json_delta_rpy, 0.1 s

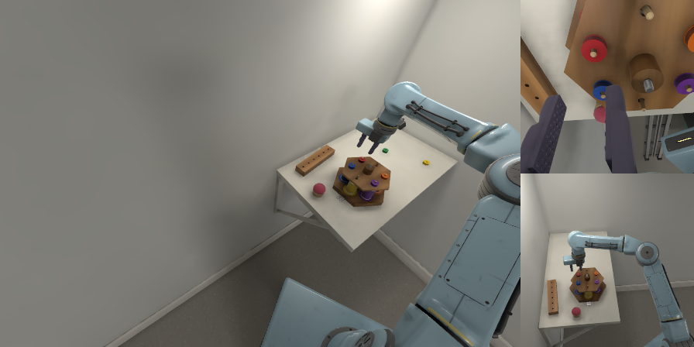R 660 92 165, -4 5 -100, -42 -91 -3, 35. Base. Camera 10 218 656, 59 28 -76, 43 -90 0

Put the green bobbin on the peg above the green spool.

{"arm": {"position": {"x": 18.0, "y": -8.9, "z": -3.1}, "rotation": {"roll": 0.1, "pitch": 1.0, "yaw": 0.4}}}
